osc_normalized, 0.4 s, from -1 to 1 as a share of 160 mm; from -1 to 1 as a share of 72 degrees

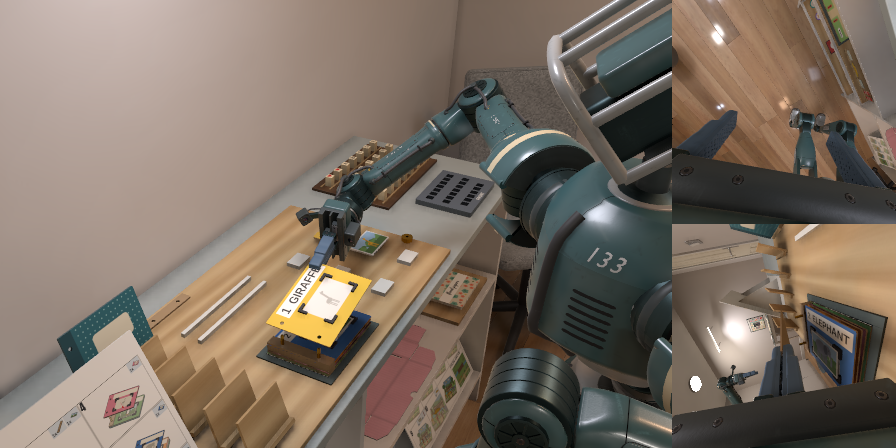R 346 -402 117, 59 78 -23, -13 -19 -97, 1. L 393 339 265, 0 0 -100, 0 -100 0, 110. Base. Camera 633 662 827, -25 -83 -49, -96 28 2

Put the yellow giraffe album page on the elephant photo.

[-0.010, -0.006, -0.082, 0.005, 0.023, -0.020, 1.00, 0.000, 0.000, 0.000, 0.000, 0.000, 0.000, -1.00, 0.000, 0.000, 0.000]
